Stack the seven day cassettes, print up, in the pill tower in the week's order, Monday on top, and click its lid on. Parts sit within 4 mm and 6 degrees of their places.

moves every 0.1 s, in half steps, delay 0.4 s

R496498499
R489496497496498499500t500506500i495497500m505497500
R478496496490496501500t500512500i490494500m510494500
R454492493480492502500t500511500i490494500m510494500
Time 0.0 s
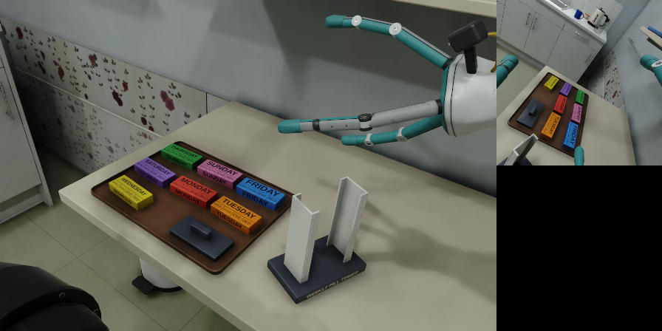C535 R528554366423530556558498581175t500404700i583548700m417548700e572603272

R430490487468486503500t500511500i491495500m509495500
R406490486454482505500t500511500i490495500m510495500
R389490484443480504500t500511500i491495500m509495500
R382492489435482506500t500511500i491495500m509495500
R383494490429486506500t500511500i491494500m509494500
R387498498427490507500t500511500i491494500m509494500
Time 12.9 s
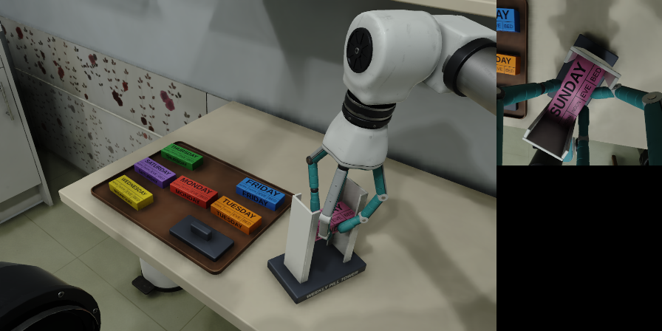C535 R536608363495599511549512413036t500467699i514515697m487515697e572542273

R498538499t500514497i494491497m506490497e505514496
R498520499t500505499i498497499m502497499
Rt500499500i501500500m499500500
Rt500499500i501501500m499501500
R498498499t500499500i502501500m498501500
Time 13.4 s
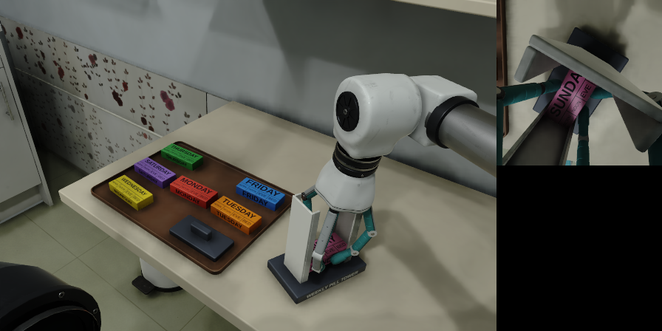C535 R536625363495599511549512413036t500467699i514515697m487515697e574548273

Rt500498500i502501500m498501500
Rt500495500i508502501m492502501
Rt500493500i514503502m486503502
Rt500496500i513502502m487502502
Rt500500501i509501501m491501501
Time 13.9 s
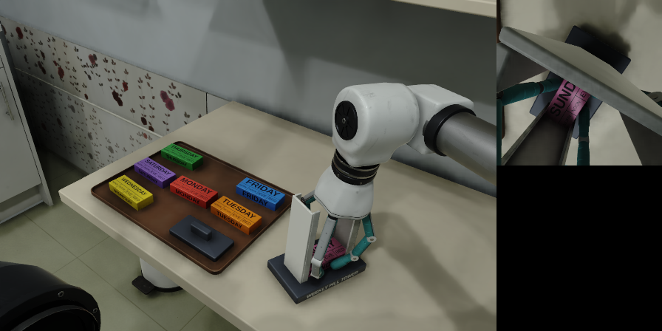C535 R536627363495599511549512413041t500465699i516517697m485517697e574548273

R498490499t500503501
R498476499t500503500
R499448498m498500501
R499418498
R499386496i501500500
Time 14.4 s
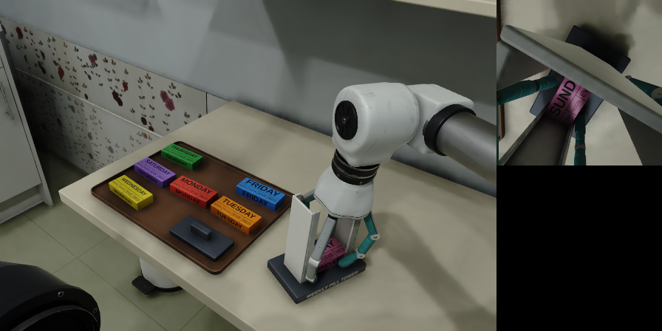C535 R536627363495599511549512414063t500459700i531519699m469519699e574548273

R500362494e488460489
R500350494500500500500e485454492
R500356492e485454492
R495374497502502499500t500499500i501500501
R485400504506506498500
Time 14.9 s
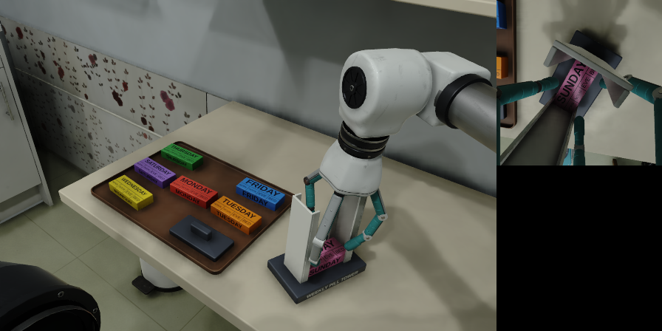C535 R537614362495599511549512413063t500462699i533519699m466519700e573545272

R464426519515512496500t500497500i502501500m498501500
R435450536525520493500
R409470554536528489500t500496500i504502500m496502500e482462518
R387486568545536491500i503502500e477452528
R373502579549540496500t500496500i504502500m496502500e471446542
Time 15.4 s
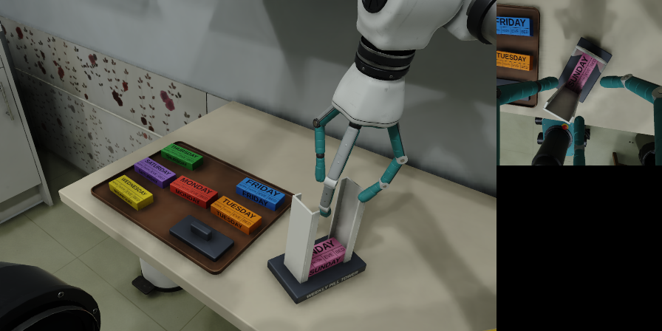C535 R536588362495599514547514413065t500461699i534519700m466519700e570536271

R366516585547544505500e466444562
R365530587542544515500t500498500i502501500e460446583
R368540589534544523500i501501500m499501500e452452601
R369550588526542532500e450464613
R374558589518542539500e448478621
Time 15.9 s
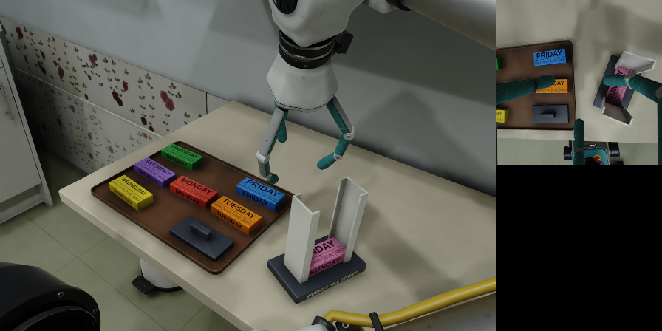C535 R518584376507592538529535411076t500455699i539522699m461522700e566527276

R378564590510542541500e444490629
R380566589502542541500e437500635
R380568589495542539500e426510640
R378570590487544535500e415520646
R380572589482544530500e404526643
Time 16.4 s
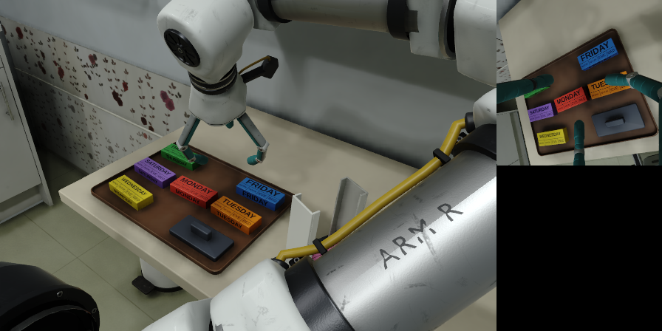C535 R493592396506584554495554416079t500454699i540523699m460523700e556516297

R382570589478542525500
R391566582476540519500
R404558572477534515500
R423546558480528510500
R442534544485520506500
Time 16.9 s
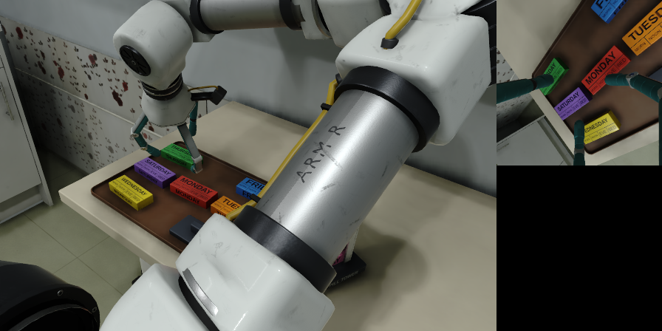C535 R469607414501588547457543420079t500454699i540523699m460523700e539517326

R460520528491514505500
R477512513
R489504505
hold
R498498501500500500500
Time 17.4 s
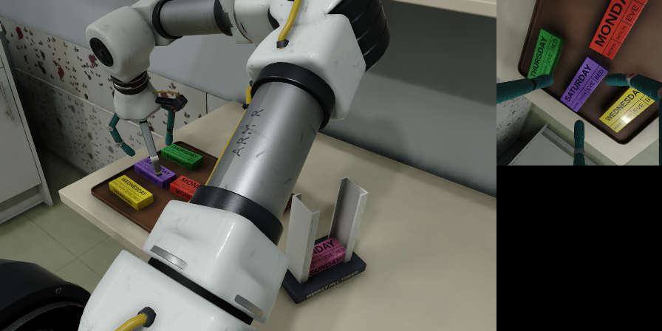C535 R453618426502594533438527426079t500454699i540523699m460523700e520525348

hold
hold
R498504501493500498500
R496512501488500493500
R495524504478502490500
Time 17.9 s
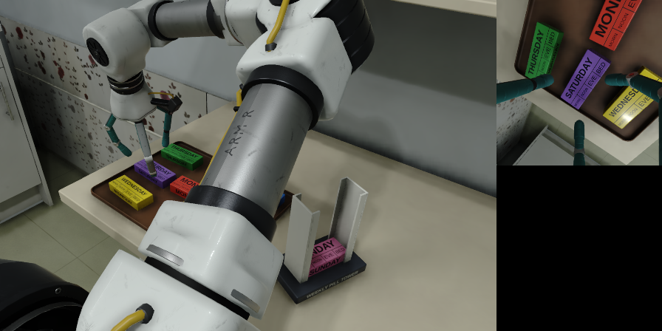C535 R451619427501595532436525428079t500454699i540523699m460523700e518527350

R493534506473502487500t500503500i498499500m502498500
R495540506473502487500i496498500m504498500
R497544503476502490500t500508499i489494499m511494498
R496540501t500504500i497498500m503498500
R496530499493500496500t500503500i497498500m503498500
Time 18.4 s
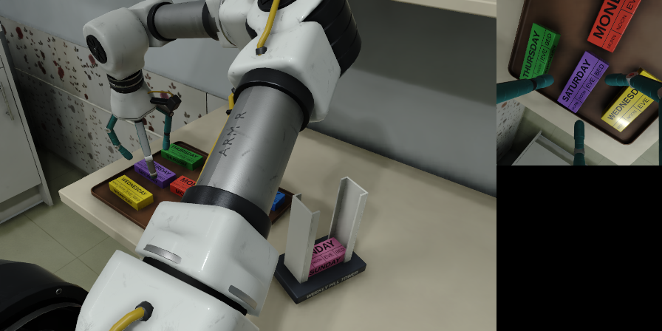C535 R451622427504597525436522426079t500454699i540523699m460523700e515529352

R498518499i501501501m499501501
hold
hold
Rt500502501i497498500m502498500
Rt500508501i492495500m507495500
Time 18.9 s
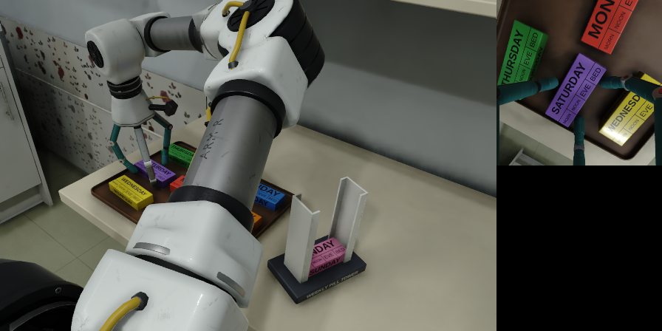C535 R451630427510599512436515424063t500461699i533519699m467519699e508536359

Rt500512500i489493500m511494500
Rt500508500i489493500m511494500
Rt500505498i496496498m504497498
Rt500512496i489492495m510492495
Rt500520494i481487492m518487493
